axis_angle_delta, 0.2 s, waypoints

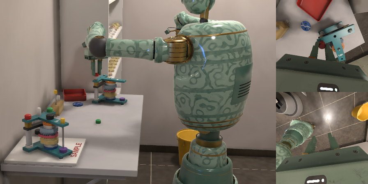R 415 -351 1041, -1 1 -100, 49 -87 -2, 40. L 540 220 1010, -1 0 -100, -29 -96 0, 22. Base. Camera -849 1653 1486, 59 -76 -28, -78 -62 3

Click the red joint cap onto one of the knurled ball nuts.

right position: 0.0 0.0 0.0
left position: 0.0 0.0 -1.2; gripper: 0.0
base: 0.0 0.0 0.0
